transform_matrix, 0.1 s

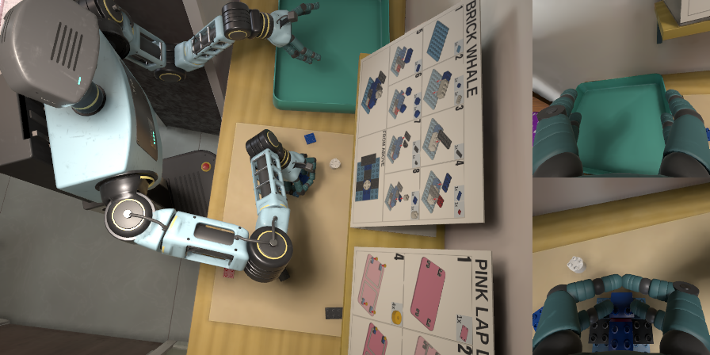R 488 -194 82, 53 -41 -74, -61 -79 0, 0, tips 19 -6 109, 19 7 109, -19 19 109, -19 -18 110. L 577 155 277, 88 -7 -47, -22 -93 -28, 112, tips 19 66 131, 19 -66 131, -19 -66 131, -19 66 131. Base. Camera 308 -390 1147, 5 22 -97, 96 -27 -1
right matrix: 0.590 -0.607 0.532 0.488 -0.448 -0.795 -0.409 -0.194 0.672 0.003 -0.741 0.082; gripper: 0.000; thumb: 0.019 -0.006 0.109; index: 0.019 0.007 0.109; middle: -0.019 0.019 0.109; ring: -0.019 -0.018 0.110
left matrix: 0.420 -0.220 0.880 0.577 -0.351 -0.934 -0.066 0.155 0.837 -0.281 -0.470 0.277; gripper: 0.112; thumb: 0.019 0.066 0.131; index: 0.019 -0.066 0.131; middle: -0.019 -0.066 0.131; ring: -0.019 0.066 0.131
base: 0.000 0.000 0.000

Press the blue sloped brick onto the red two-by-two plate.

right matrix: 0.590 -0.606 0.533 0.488 -0.449 -0.795 -0.407 -0.193 0.671 0.001 -0.742 0.080; thumb: 0.019 -0.004 0.108; index: 0.019 0.006 0.108; middle: -0.019 0.015 0.108; ring: -0.019 -0.014 0.108
left matrix: 0.419 -0.220 0.881 0.577 -0.351 -0.934 -0.066 0.155 0.837 -0.282 -0.469 0.277
